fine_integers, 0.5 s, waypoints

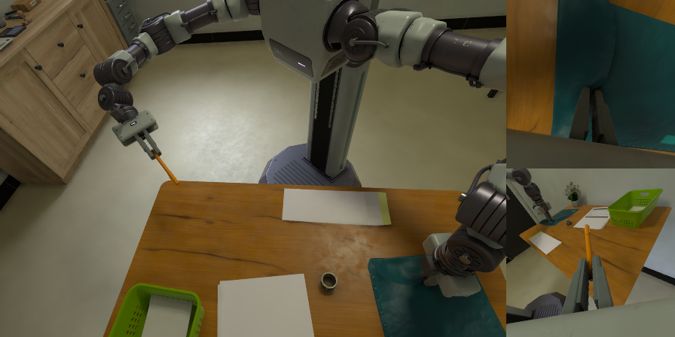R 608 -17 905, 0 93 -36, 100 0 0, 9. L 284 625 756, 0 0 -100, 60 80 0, 7. Camera 640 561 1450, -30 -53 -79, -78 61 -12
60825,-1692,90491,-14720,-14734,-10084,870,28385,62464,75646,-10010,-29770,-68,703

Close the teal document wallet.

60815,-1698,90489,-14709,-14727,-10093,34,29134,63361,77637,-10003,-29764,-24,2535
